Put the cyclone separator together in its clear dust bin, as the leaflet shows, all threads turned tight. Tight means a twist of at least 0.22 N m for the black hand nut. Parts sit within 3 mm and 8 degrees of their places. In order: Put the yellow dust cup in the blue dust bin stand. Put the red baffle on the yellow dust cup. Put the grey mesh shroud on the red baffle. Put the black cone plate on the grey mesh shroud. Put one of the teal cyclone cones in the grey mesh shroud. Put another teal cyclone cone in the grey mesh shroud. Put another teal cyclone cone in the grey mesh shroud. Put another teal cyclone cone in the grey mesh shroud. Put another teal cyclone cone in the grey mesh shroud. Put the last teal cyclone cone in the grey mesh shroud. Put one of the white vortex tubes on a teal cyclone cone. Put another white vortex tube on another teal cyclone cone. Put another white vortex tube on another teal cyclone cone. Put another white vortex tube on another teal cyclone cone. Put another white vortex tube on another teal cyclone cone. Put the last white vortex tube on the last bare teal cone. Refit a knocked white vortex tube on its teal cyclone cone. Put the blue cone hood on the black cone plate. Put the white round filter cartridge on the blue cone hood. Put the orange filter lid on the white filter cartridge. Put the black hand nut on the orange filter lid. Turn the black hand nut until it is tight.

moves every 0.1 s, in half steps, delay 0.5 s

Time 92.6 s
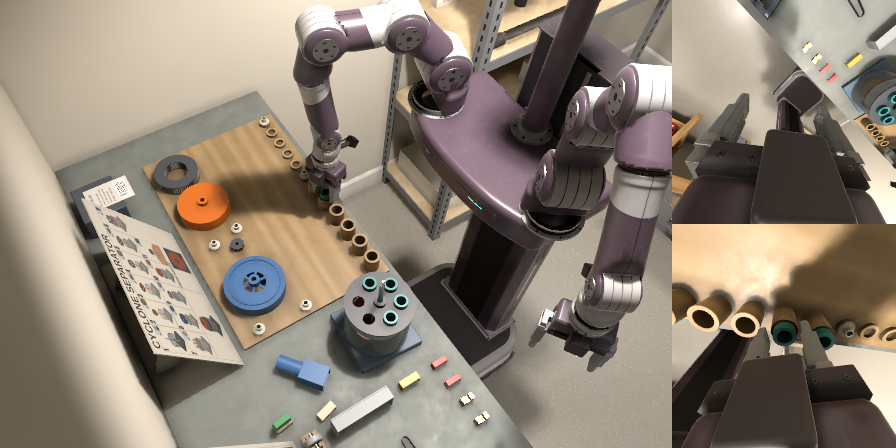C555 R499811492500600500421500561045e496684491 L604749356500600500410500544094e608640402

R500458500500504500500
R500440500500504500500
R503430497
R507434473501492498500
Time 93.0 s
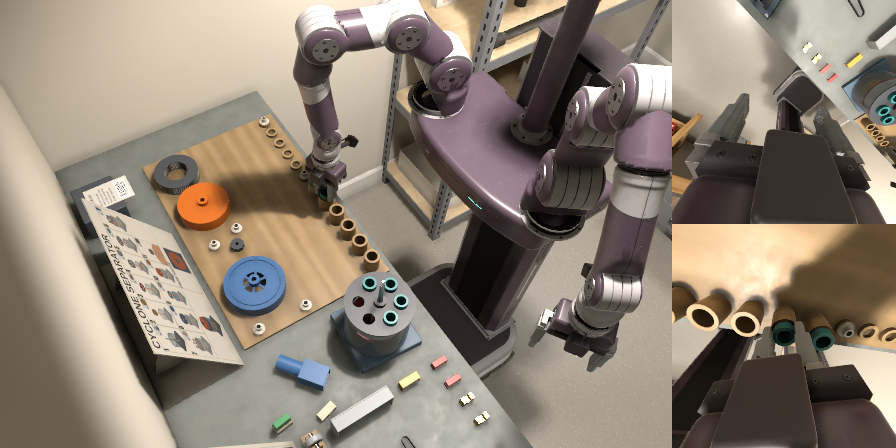C555 R499811492500600500420500560030e496684491 L604749356500600500410500544094e608640402

R511444443501480498500
R514456421500470500500
R517464411500464500500
R516466405500462500500
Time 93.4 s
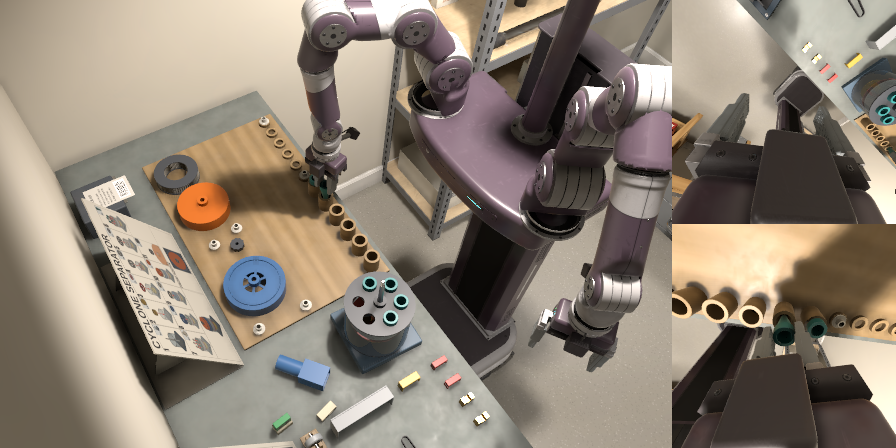C555 R498802492499600500422499562030e499676492 L604749356500600500410500544094e608640402

R516466401500462500500
R520466398500466500500
R521466396499472498500
R521466396499484498500
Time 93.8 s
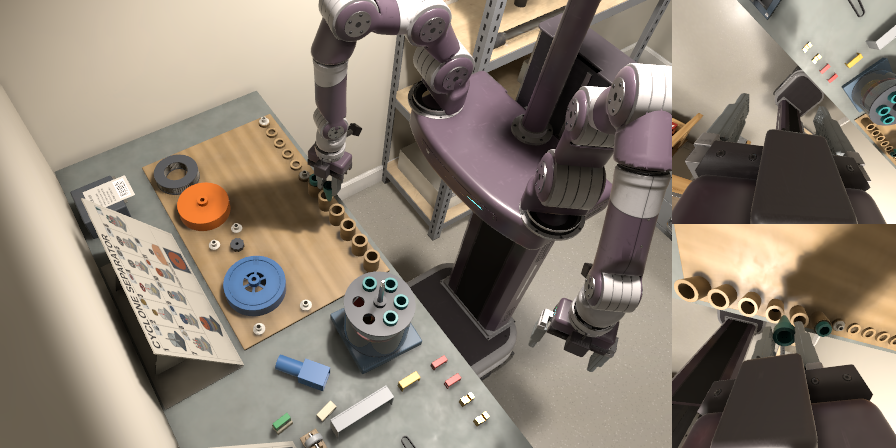C555 R501791479500600500413500549030e508664485 L604749356500600500410500544094e608640402

R520466398498496499500
R519466402498514499500
R519468404496528499500
R517470409497534497500
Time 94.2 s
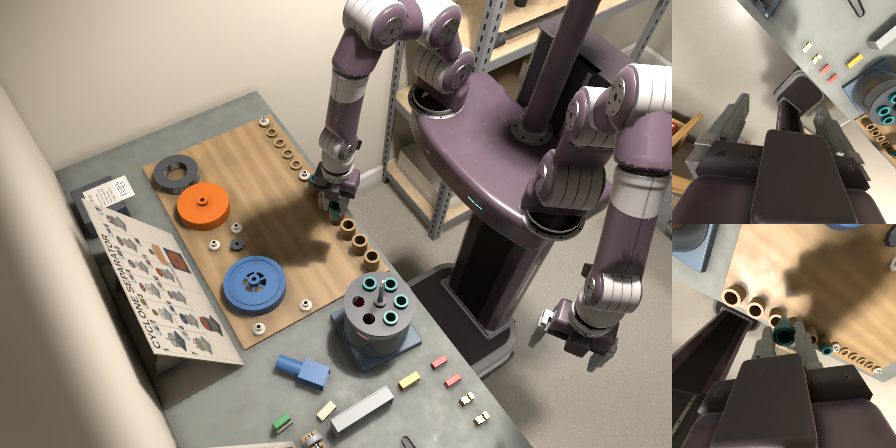C555 R505784459499600501403499526030e519659472 L604749356500600500410500544094e608640403

R517470411499536498500
R516472413498538499500
R515476417498538499500
R515482419498538499500
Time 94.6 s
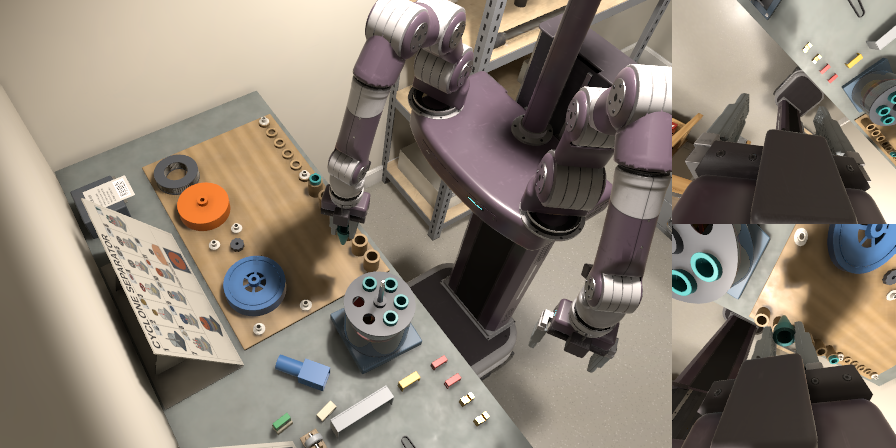C555 R508777437499600501404499528030e528657464 L604749356500600500410500544094e608640403

R514490423498536499500
R511506441498528499500
R509522459498520499500
R506526479498512501500
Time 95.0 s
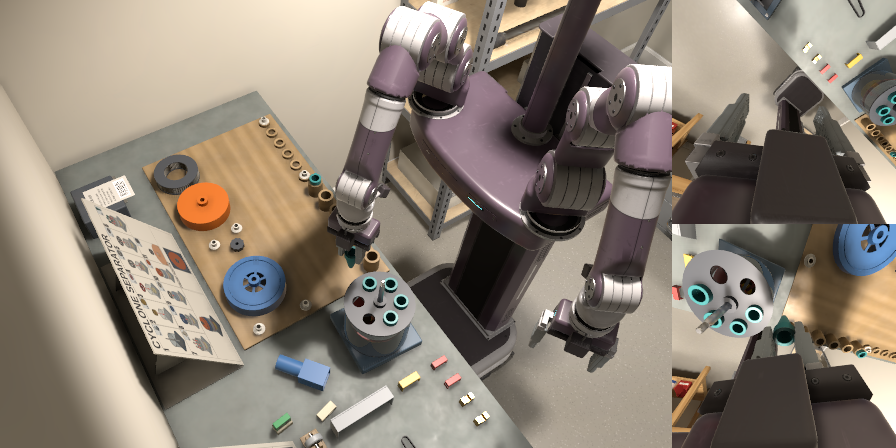C555 R512771419500600501415499553030e533658457 L604749356500600500410500544094e608640403

R502522492
R502512501498500499500
R501504502
R499500502
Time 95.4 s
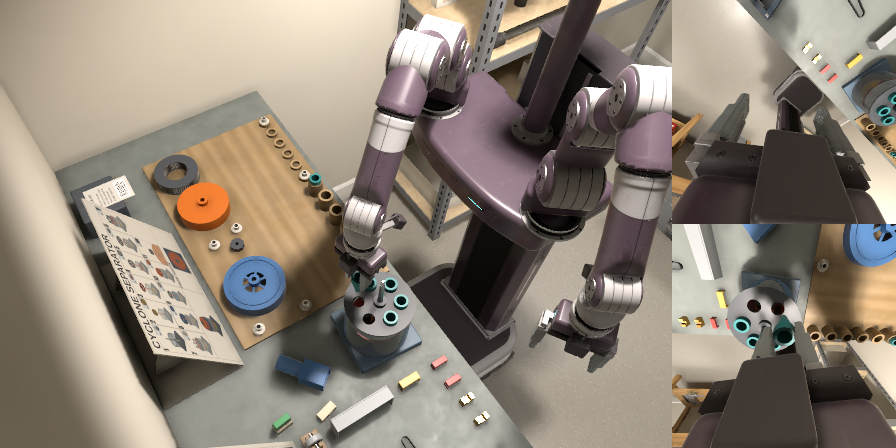C555 R515771404500600501430499571030e536664450 L604749356500600500410500544094e608640403

hold
hold
R501498502
hold
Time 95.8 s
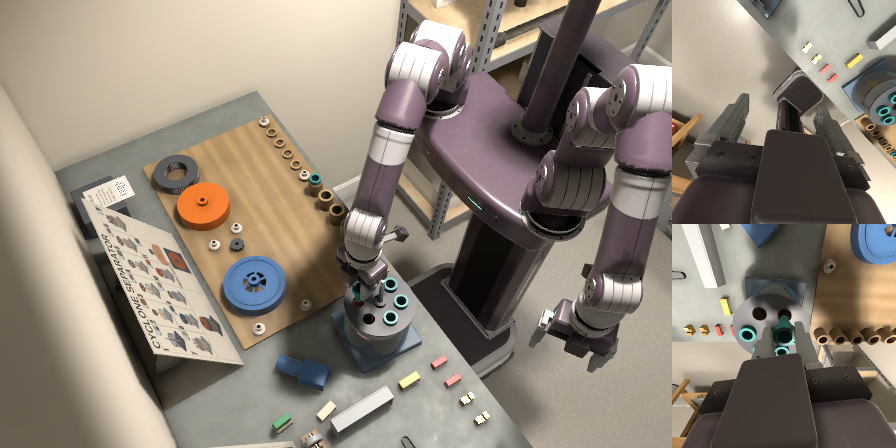C555 R515775402500600500432500574030e535668447 L604749356500600500410500544094e608640403

hold
R501498504
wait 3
R501512504
R501526504
R501540504
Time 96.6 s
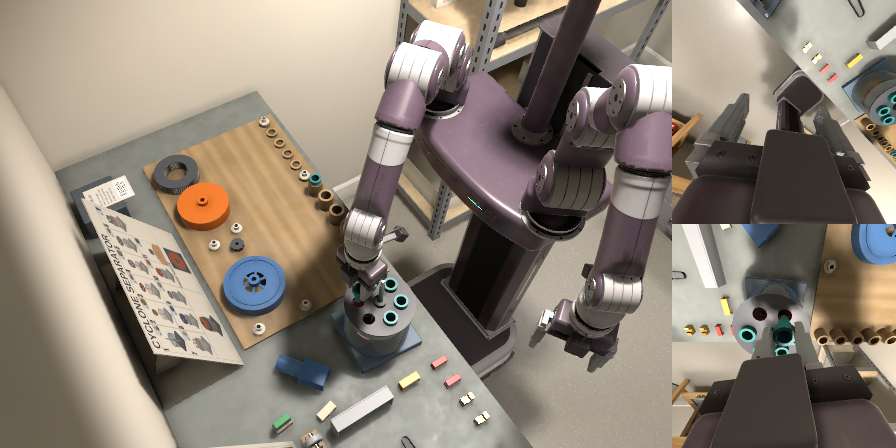C555 R515775402500600500432500573030e535668447 L604749356500600500410500544094e608640403

R501546504
R501540504
R501528504
R501518502
R501514502
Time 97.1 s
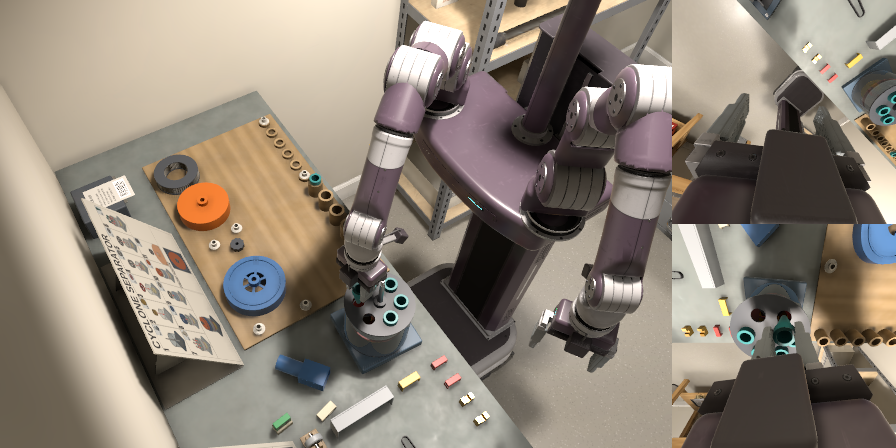C555 R515778402500600500432500574030e535670446 L604749356500600500410500544094e608640403

R499508502
hold
R501500502500502500500
hold
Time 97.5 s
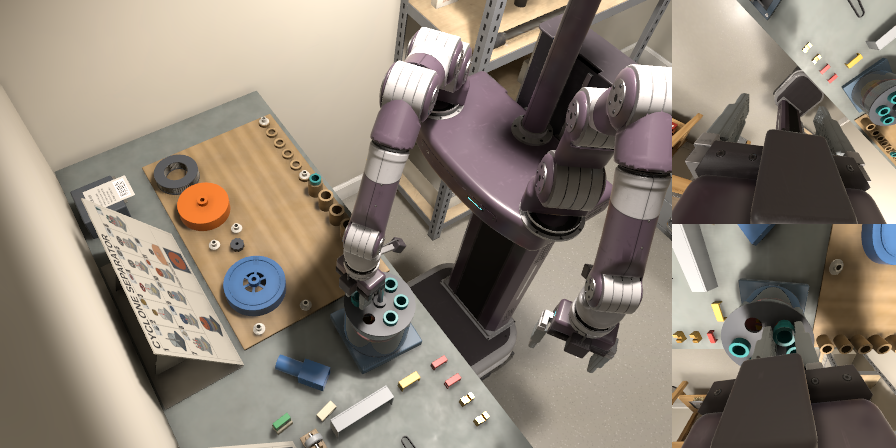C555 R515786402500600500432500574030e534675443 L604749356500600500410500544094e608640403

hold
R501498504500500500510
R501498504500500500506
hold
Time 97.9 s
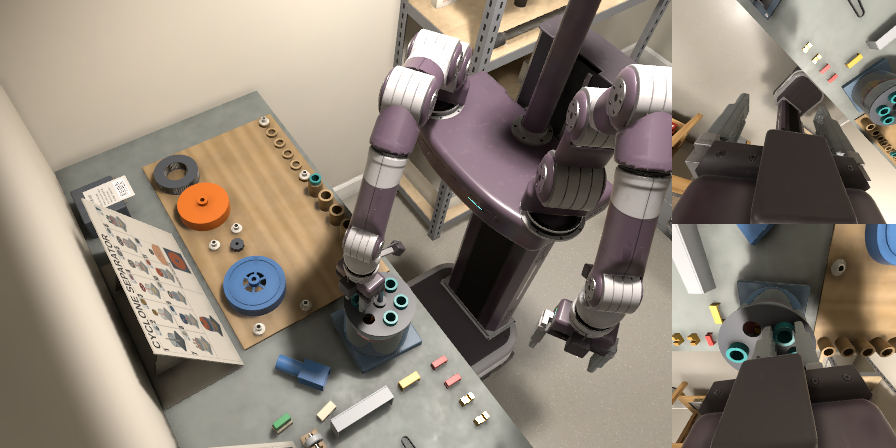C555 R515789402500600500432500573030e533677442 L604749356500600500410500544094e608640403

hold
R499496502
R499480502
R498464506500498500500
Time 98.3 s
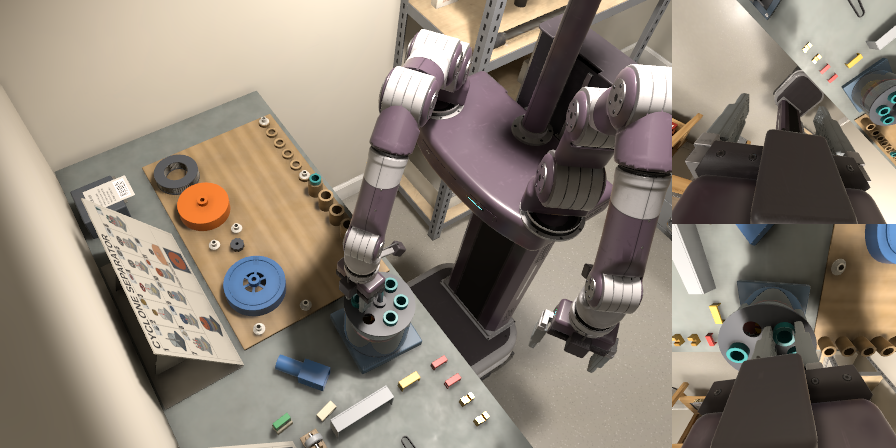C555 R515789402500600501433500574038e533677442 L604749356500600500410500544094e608640403

R496460524
R492468547500498500509
R483482574500496500500
R477498595500494500500
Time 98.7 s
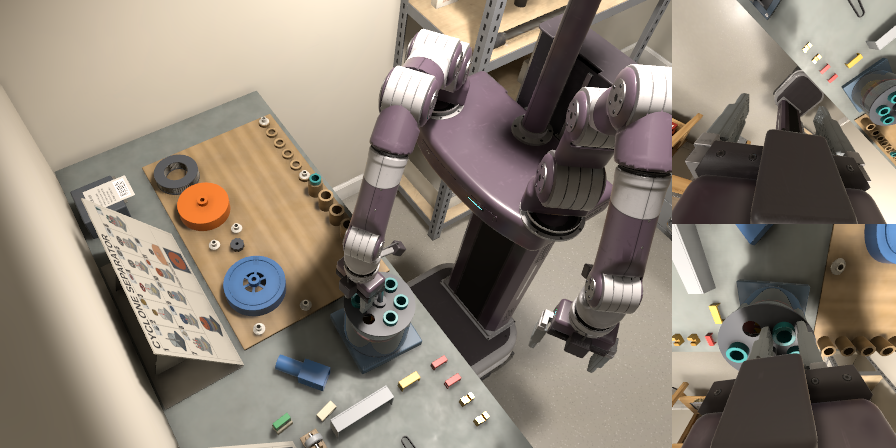C555 R515788402500600501433500574036e533677442 L604749356500600500410500544094e608640403

R475508603500492500500
R475514605
R475518605
R477522606
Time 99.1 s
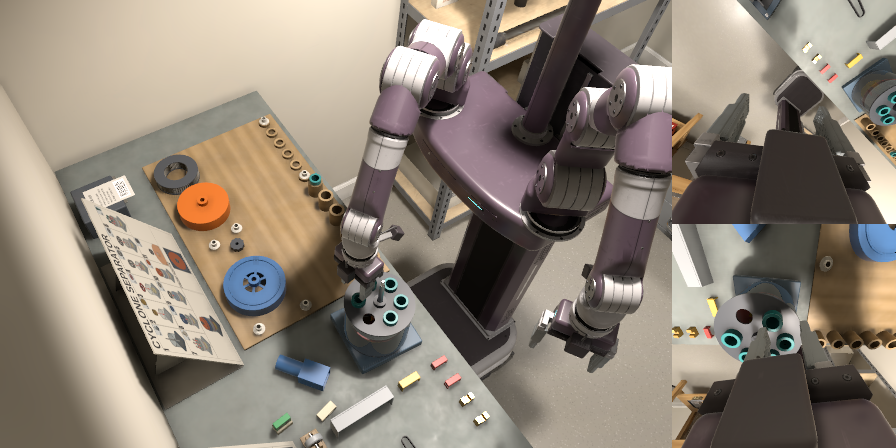C555 R514781409500600500432500573045e533670447 L604749356500600500410500544094e608640403

R476522607502508501500
R475520605502516501500
R475520605501524502500
R475522605501528502500
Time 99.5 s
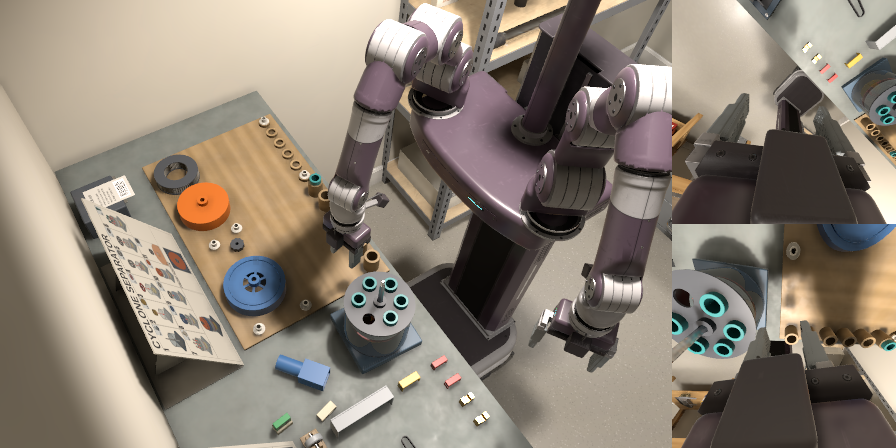C555 R508783430500600500429501570045e528664456 L604749356500600500410500544094e608640403

R477522604502532501500
R475522603502536501500
R476520599502538501500
R477520597502538501500
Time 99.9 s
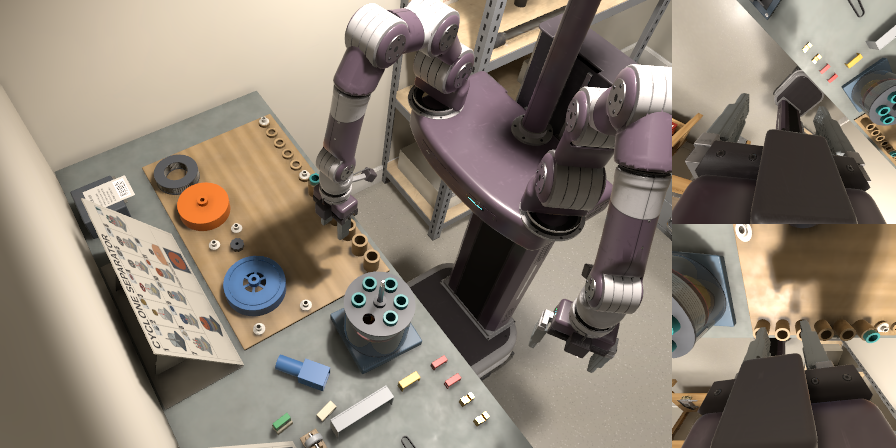C555 R503788451500600499434501575045e520664466 L604749356500600500410500544094e608640402

R477518595500538500500
R476516591500536500500
R475516589500536500500
R476514585499534502500
